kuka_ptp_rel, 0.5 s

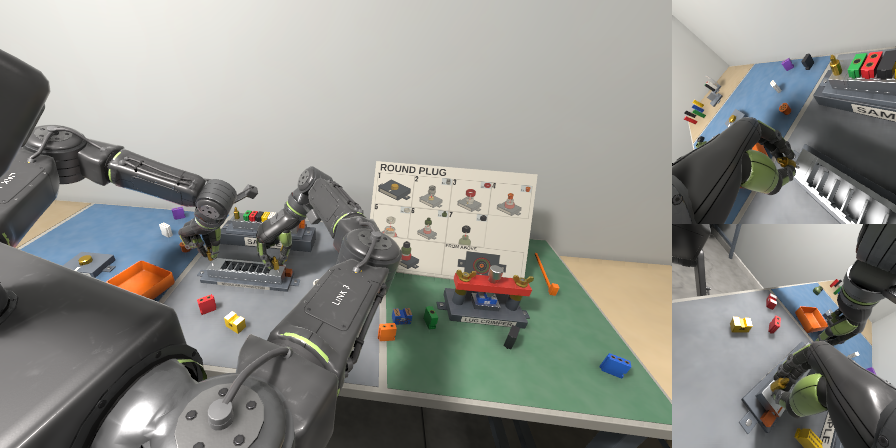R joints 82 6 -80 51 115 -86 -81, 508 39 962, 0 0 -100, -58 82 0, 4, tips 15 38 124, 24 61 126, 6 51 124, -10 43 56, -22 42 51. L joints 104 31 -113 106 77 -103 147, 469 208 965, 1 0 -100, -26 -96 0, 7, tips 16 -37 124, 24 -58 125, 6 -60 125, -10 -43 56, -22 -42 50. Torso joints 432. Base. Camera -27 -326 1463, 79 31 -52, 37 -93 2

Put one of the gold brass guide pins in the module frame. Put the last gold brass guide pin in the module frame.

R: PTP_REL {A1 0.28, A2 -2.06, A3 0.30, A4 -5.10, A5 -0.12, A6 -1.44, A7 -2.66}
R: GRIP(0.0)
L: PTP_REL {A1 -0.88, A2 -0.37, A3 -0.21, A4 -0.56, A5 -0.66, A6 0.46, A7 0.20}
L: GRIP(0.0)
